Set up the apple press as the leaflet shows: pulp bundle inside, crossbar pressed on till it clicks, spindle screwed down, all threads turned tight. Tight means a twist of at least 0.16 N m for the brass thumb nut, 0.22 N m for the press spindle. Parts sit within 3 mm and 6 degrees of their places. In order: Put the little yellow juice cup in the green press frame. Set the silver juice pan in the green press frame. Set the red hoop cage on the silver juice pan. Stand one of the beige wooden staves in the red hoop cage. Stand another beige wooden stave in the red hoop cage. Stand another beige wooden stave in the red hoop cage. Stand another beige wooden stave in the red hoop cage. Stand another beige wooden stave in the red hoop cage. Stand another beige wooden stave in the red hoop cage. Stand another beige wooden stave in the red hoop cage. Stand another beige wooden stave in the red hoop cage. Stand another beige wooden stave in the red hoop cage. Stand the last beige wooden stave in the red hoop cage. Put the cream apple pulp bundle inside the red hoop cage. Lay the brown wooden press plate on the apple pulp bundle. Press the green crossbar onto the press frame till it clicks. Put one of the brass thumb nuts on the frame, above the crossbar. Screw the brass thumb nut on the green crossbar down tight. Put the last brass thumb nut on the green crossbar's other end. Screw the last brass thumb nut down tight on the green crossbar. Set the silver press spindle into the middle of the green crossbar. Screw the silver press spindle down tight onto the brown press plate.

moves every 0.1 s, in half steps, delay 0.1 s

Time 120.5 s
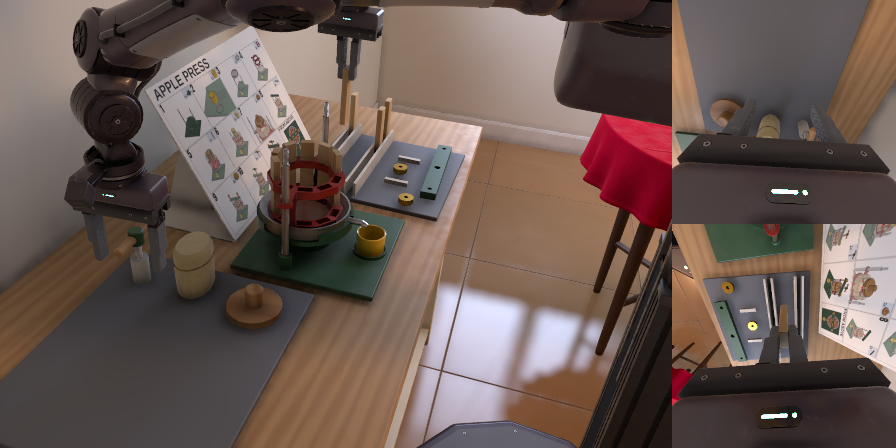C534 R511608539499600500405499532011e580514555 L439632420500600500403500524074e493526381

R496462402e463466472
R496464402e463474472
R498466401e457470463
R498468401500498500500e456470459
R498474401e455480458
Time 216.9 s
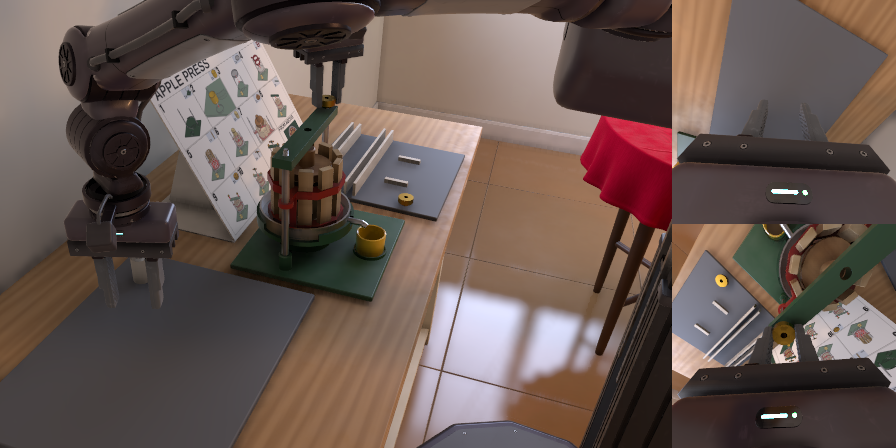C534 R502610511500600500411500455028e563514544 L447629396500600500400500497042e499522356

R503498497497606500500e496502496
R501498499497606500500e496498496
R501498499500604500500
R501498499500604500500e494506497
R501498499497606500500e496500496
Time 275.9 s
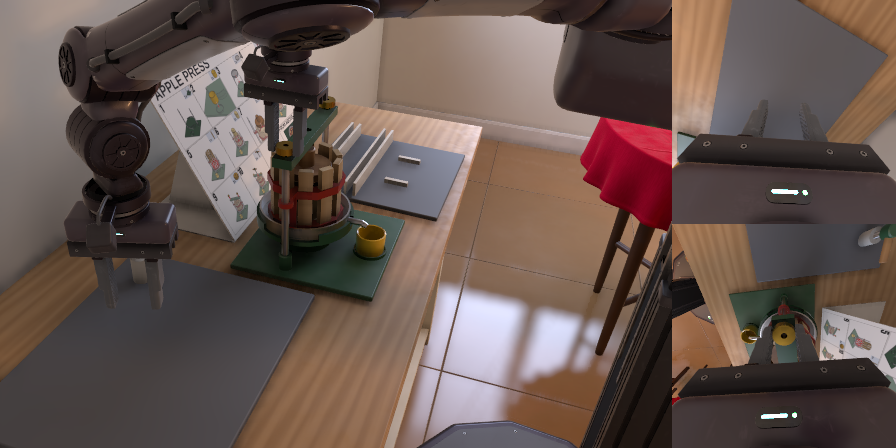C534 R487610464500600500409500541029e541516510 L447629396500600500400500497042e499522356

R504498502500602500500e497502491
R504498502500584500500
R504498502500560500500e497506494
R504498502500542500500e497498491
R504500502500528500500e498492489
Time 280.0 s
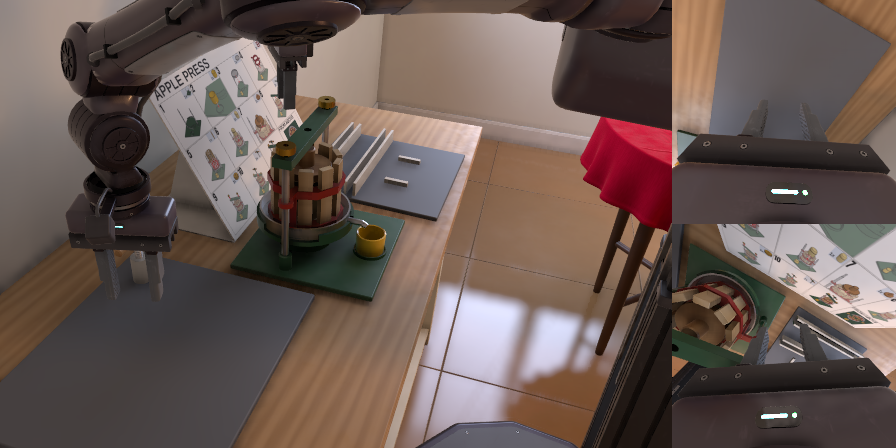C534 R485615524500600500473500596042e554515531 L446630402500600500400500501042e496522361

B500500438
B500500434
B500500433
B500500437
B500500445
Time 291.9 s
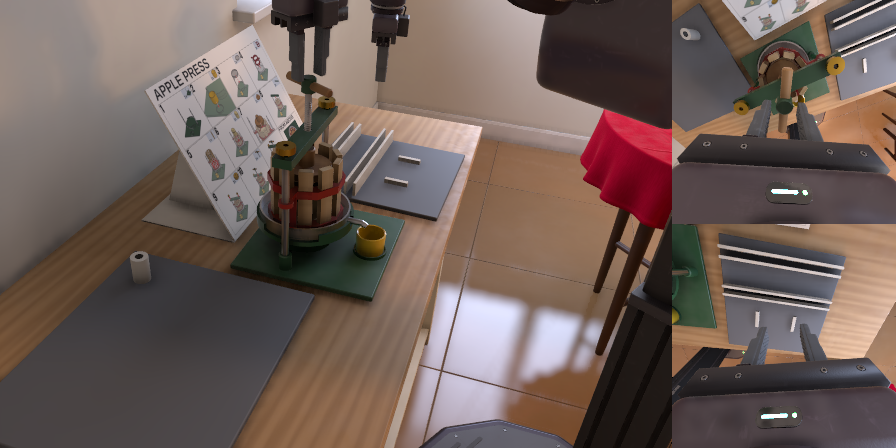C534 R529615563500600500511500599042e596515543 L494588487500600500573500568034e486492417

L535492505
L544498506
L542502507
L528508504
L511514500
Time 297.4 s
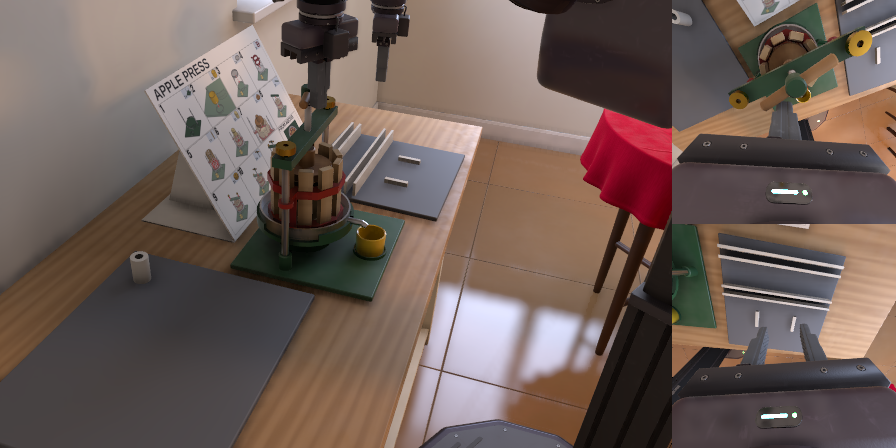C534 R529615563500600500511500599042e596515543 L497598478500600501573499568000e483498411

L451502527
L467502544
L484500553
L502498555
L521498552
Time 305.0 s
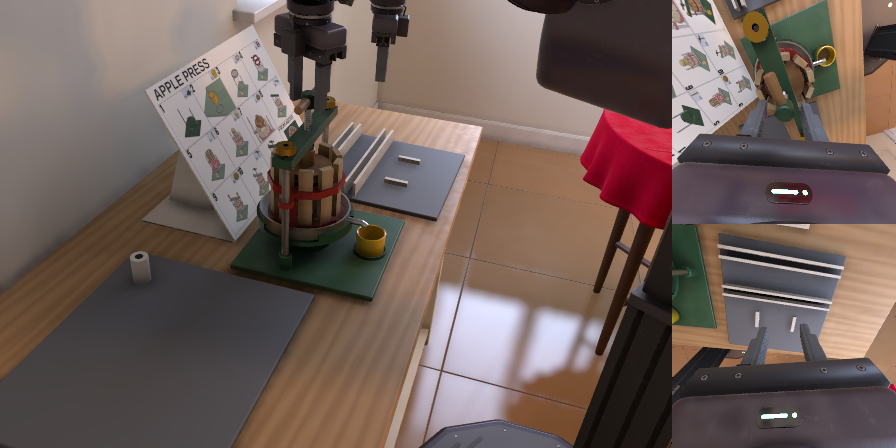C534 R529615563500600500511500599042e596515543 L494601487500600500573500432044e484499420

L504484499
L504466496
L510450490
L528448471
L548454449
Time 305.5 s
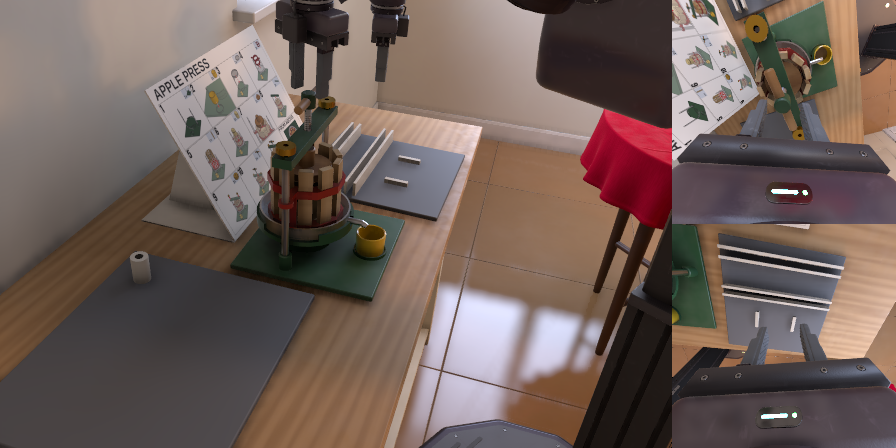C534 R529615563500600500511500599042e596515543 L495594486500600501573501432044e485496417

L559462437
L560472435
L553484442
L544494453
L531502471
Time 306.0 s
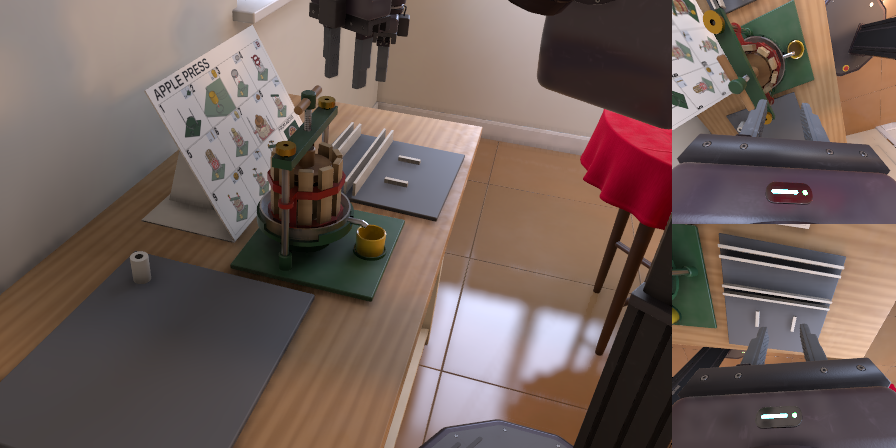C534 R529615563500600500511500599042e596515543 L509585471499600501573501432044e485493404

L516506488
hold
L503502497
hold
hold
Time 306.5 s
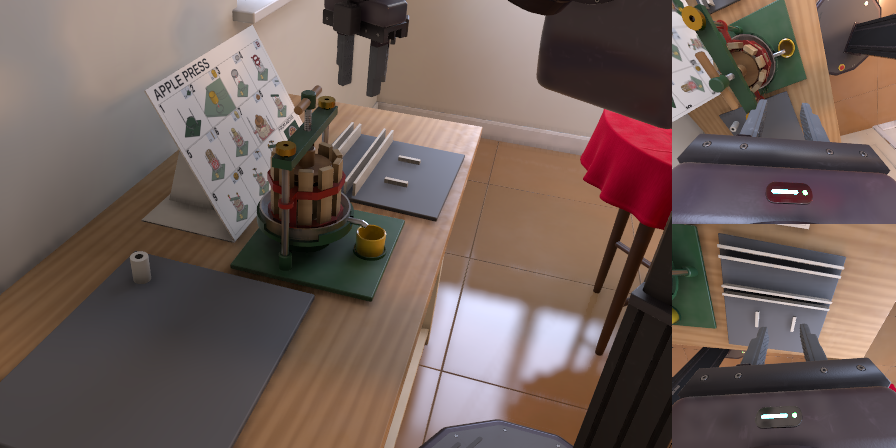C534 R529615563500600500511500599042e596515543 L513586467500600501573501432044e485494402

hold
hold
hold
hold
hold
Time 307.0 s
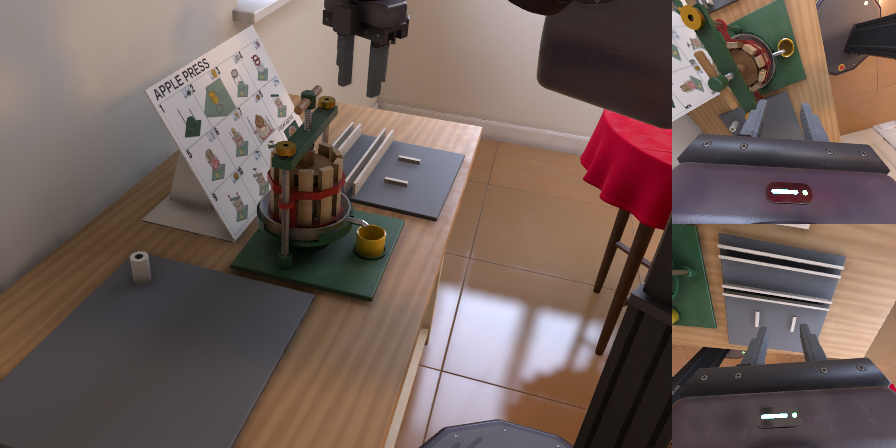C534 R529615563500600500511500599042e596515543 L513586467500600500573500432044e485494402

hold
hold
hold
hold
hold
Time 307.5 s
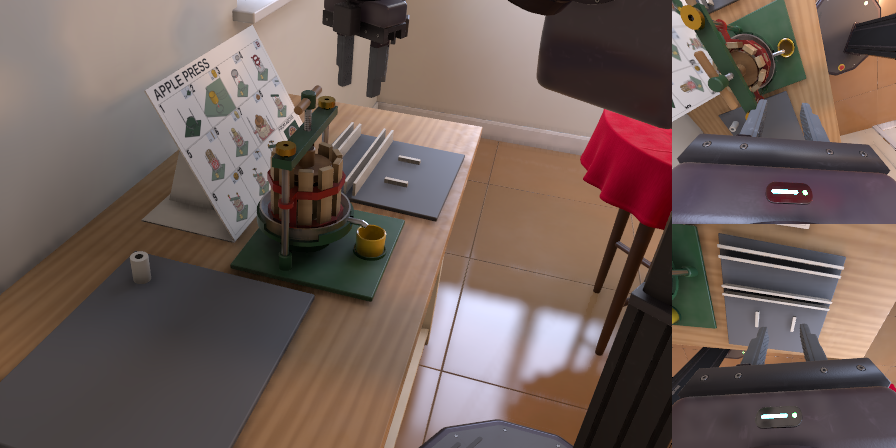C534 R529615563500600500511500599042e596515543 L513586467500600500573500432044e485494402

done
